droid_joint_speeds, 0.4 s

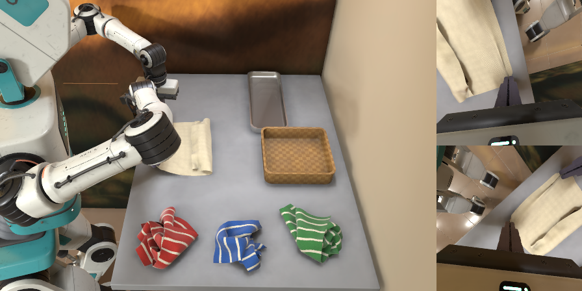R joints 117 13 -110 110 -70 67 -22, 358 1 40, 2 4 -100, 93 36 3, 2. L joints 97 48 -97 112 -87 87 -54, 422 202 13, 0 0 -100, -89 46 0, 2. Torso joints 301. Base. Camera 249 -898 938, 24 69 -68, 95 -32 0

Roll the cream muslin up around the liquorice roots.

[0.00, 0.00, 0.00, 0.00, 0.00, 0.00, 0.00, 0.99, 0.00, -0.02, 0.00, -0.03, 0.00, 0.00, -0.01, 0.97, 0.000, 0.000, 0.000, 0.000]
